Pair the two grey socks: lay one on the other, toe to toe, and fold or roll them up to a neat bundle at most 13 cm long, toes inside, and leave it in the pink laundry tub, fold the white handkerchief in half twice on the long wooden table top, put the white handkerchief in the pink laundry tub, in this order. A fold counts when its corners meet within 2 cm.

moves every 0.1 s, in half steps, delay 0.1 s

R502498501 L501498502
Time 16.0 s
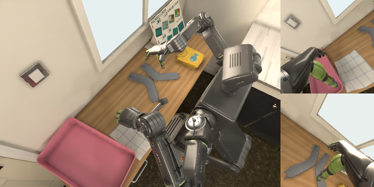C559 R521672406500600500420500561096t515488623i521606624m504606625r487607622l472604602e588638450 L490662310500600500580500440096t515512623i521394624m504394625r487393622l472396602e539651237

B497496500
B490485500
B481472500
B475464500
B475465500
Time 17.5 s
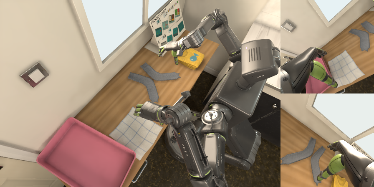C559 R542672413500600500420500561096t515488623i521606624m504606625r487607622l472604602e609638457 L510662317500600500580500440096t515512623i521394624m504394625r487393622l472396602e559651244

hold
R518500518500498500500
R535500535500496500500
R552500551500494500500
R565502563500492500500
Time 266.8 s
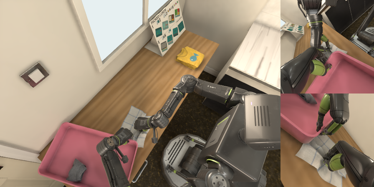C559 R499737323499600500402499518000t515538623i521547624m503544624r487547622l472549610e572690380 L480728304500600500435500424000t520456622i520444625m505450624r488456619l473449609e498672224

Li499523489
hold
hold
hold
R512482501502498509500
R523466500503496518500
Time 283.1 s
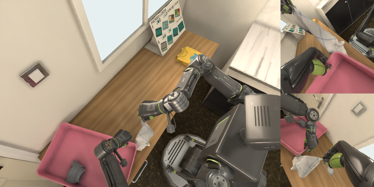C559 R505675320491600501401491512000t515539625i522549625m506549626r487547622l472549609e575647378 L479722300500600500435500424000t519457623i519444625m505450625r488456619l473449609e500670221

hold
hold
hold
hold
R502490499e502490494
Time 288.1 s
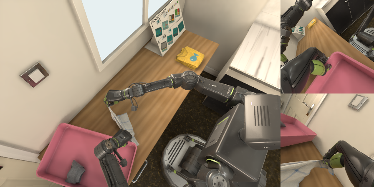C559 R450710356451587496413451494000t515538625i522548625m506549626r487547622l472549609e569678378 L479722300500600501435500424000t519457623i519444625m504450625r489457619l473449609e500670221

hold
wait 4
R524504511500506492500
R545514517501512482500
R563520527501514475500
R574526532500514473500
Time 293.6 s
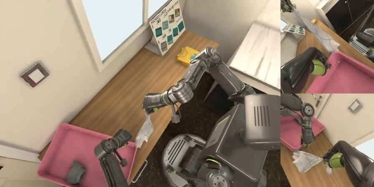C559 R510673328492600501401492512000t515539625i522549625m506549626r487547622l472549609e584641386 L479722300500600500435500424000t519457623i519444625m504450625r489457619l473449609e500670221

hold
hold
hold
hold
hold
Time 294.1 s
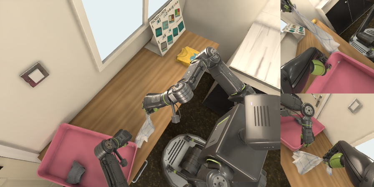C559 R510673328492600501401492512000t515539625i522549625m506549626r487547622l472549609e584641386 L479722300500600500435500424000t519457623i519444625m504450625r489457619l473449609e500670221

hold
hold
hold
hold
R504484501
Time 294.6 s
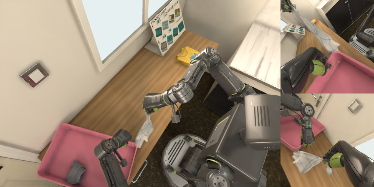C559 R510673328492600501401492512000t515539625i522549625m506549626r487547622l472549609e584641386 L479722300500600500435500424000t519457623i519444625m504450625r489457619l473449609e500670221

R504474501
R504470499 Lt496474486m501506497
R504472499
R504476501
R505484504e505488497 L502498501500500500500m500505498
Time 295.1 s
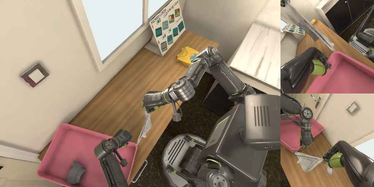C559 R510668328492600501401492512000t515539625i522550626m506549626r487547622l472549609e584640385 L479722300500600500435500424000t519457623i519444625m505450625r489457619l473449609e500670221

hold
hold
L502500499
hold
hold
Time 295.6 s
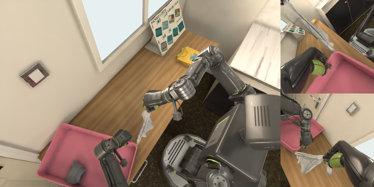C559 R510667328492600501401492512000t515539625i522550626m506549626r487547622l472549609e585638385 L479722300500600500435500424000t519457623i519444625m504450625r489457619l473449609e500670221

hold
hold
hold
hold
hold
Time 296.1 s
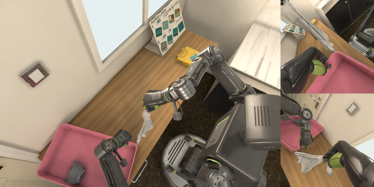C559 R510667329492600501401492512000t515539625i522550626m506549626r487547622l472549609e585638385 L479722300500600500435500424000t519457623i519444625m504450625r489457619l473449609e500670221

hold
hold
hold
hold
hold
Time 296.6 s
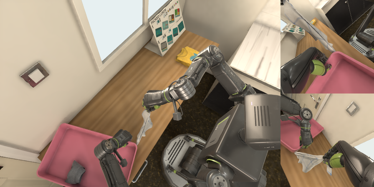C559 R510667329492600501401492512000t515539625i522550626m506549626r487547622l472549609e585638385 L479722300500600500435500424000t519457623i519444625m504450625r489457619l473449609e500670221

hold
hold
hold
hold
hold
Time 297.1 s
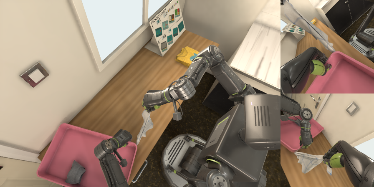C559 R510667328492600501401492512000t515539625i522550626m506549626r487547622l472549609e585638385 L479722300500600500435500424000t519457623i519444625m504450625r489457619l473449609e500670221

hold
hold
hold
hold
hold
hold
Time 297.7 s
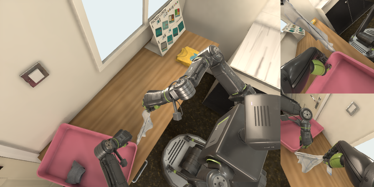C559 R510667328492600501401492512000t515539625i522550626m506549626r487547622l472549609e585638385 L479722300500600500435500424000t519457623i519444625m504450625r489457619l473449609e500670221

hold
Lt496475487m500506497r501503498
hold
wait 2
Lm501506496r500502498
hold
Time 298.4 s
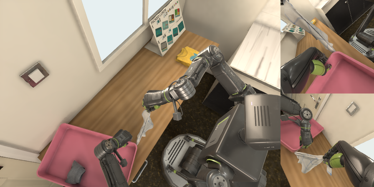C559 R510667329492600501401492512000t515539625i522550626m506549626r487547622l472549609e585638385 L479722300500600500435500424000t519457623i519444625m504450625r489457619l473449609e500670221

hold
hold
hold
hold
hold
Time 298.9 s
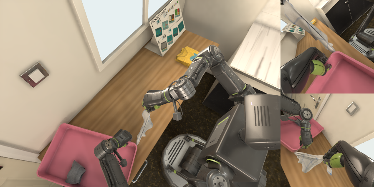C559 R510667328492600501401492512000t515539625i522550626m506549626r487547622l472549609e585638385 L479722300500600500435500424000t519457623i519444625m504450625r489456618l473449609e500670221

hold
hold
hold
hold
hold
hold
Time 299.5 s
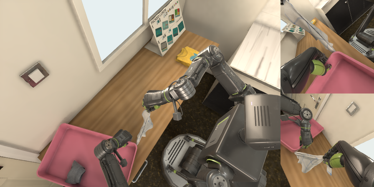C559 R510667328492600501401492512000t515539625i522550626m506549626r487547622l472549609e585638385 L479722300500600500435500424000t519457623i519444625m504450625r489456618l473449609e500670221

hold
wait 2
R507488504
R508482507
R510480509
R510482509
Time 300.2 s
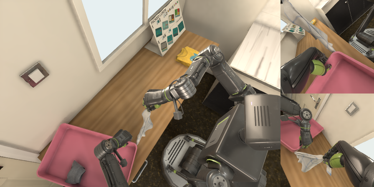C559 R511666329492600501401492512000t515539625i522550626m506549626r487547622l472549609e585638385 L479722300500600500435500424000t519457623i519444625m504450625r489456618l473449609e500670221

R508482507
R508486502
R506492502
hold
Lt497474486m501505498r500501499
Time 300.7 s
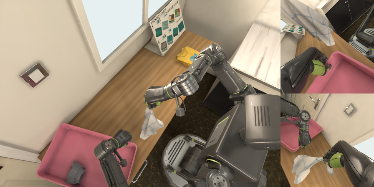C559 R512662331492600501401491512000t515539625i522550625m506549626r487547622l472549609e587637386 L479722300500600500435500424000t519457623i519444625m504450625r489456618l473449609e500670221

hold
hold
hold
hold
hold
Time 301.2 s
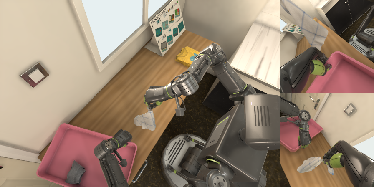C559 R512663331492600501401492512000t515539625i522550625m506549626r487547622l472549609e587637386 L479722300500600500435500424000t519457623i519444625m505450625r489456618l473449609e500670221

hold
hold
hold
hold
hold
